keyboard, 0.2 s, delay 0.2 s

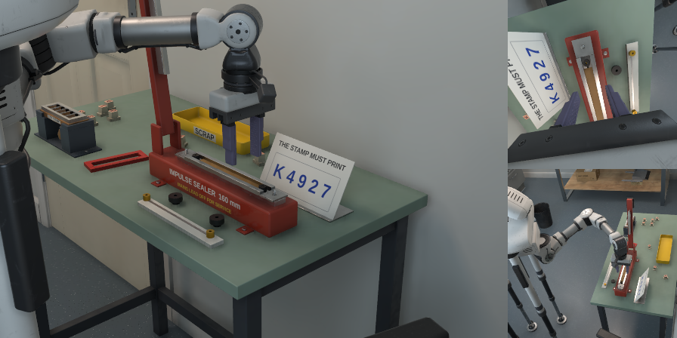R -21 491 1186, 1 100 -1, -74 0 -67, 48. Base. Camera 609, 0 40 92, 100 1 0

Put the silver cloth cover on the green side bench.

> f12
